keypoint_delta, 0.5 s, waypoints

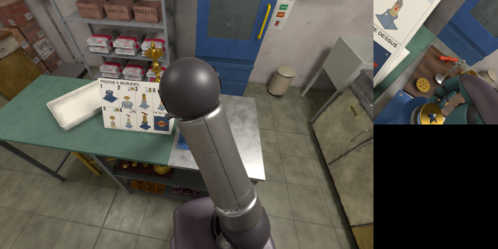R 20 679 519, 0 100 0, 9 0 100, 40, tips 15 18 124, 24 73 125, 6 74 125, -10 41 58, -22 41 52. Base. Head -6 52. Camera 810, 0 79 62, 100 0 0

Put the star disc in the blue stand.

R500511500500501515498501486t501508499i499496500m500497500r500500500l500500500 B500500500
